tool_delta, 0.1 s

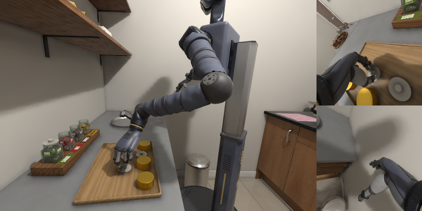R 236 174 1387, 0 100 0, -78 0 63, 96, tips 15 -12 123, 21 106 124, 4 106 125, -13 107 122, -28 104 102. L -128 354 507, 0 100 0, 50 0 86, 23, tips 15 -28 125, 24 -65 126, 7 -66 126, -10 -40 66, -22 -39 60. Base. Camera 395, 1 22 98, 100 -2 0

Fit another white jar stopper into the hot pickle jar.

R500500500 L501500509500500501491t500495500i500507500m500506500r500500500l500500500 B500500500
